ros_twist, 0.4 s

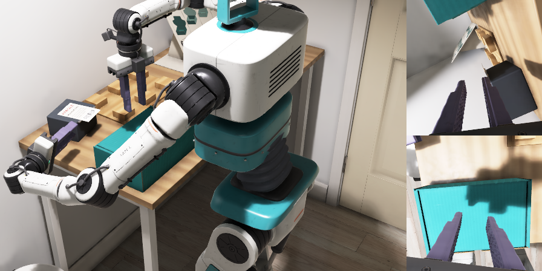R 381 39 190, -1 -1 -100, -24 -97 1, 42. L 543 150 99, 18 -98 -2, 30 7 -95, 28. Base. Camera -590 1180 1106, 44 -69 -57, -84 -54 0

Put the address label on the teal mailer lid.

right_twist: {linear: {x: -0.009, y: 0.000, z: 0.011}, angular: {x: 0.01, y: -0.02, z: 0.29}}
right_gripper: {position: 0.038}
left_twist: {linear: {x: 0.027, y: -0.061, z: -0.033}, angular: {x: -0.05, y: 0.49, z: 0.03}}
left_gripper: {position: 0.023}
cmd_vel: {linear: {x: 0.000, y: 0.000}, angular: {z: 0.000}}
